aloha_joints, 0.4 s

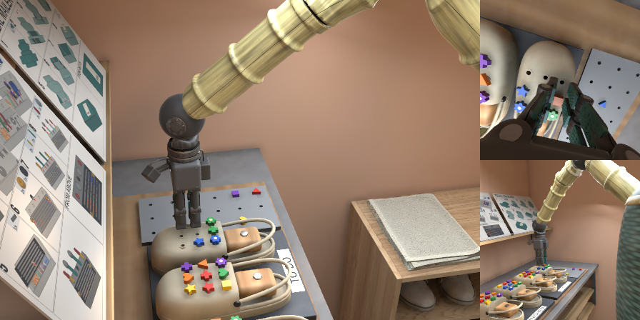R joints 137 2 -6 91 4 -46 -22, 818 -298 121, 0 0 -100, 24 -97 0, 21. Torso joints 605. Camera 657 692 870, 4 -85 -52, -100 -5 0
[2.394, 0.038, -0.108, 1.591, 0.066, -0.802, -0.389, 0.18, 0.605]

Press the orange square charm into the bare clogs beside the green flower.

[2.392, 0.037, -0.107, 1.592, 0.067, -0.798, -0.387, 0.27, 0.605]
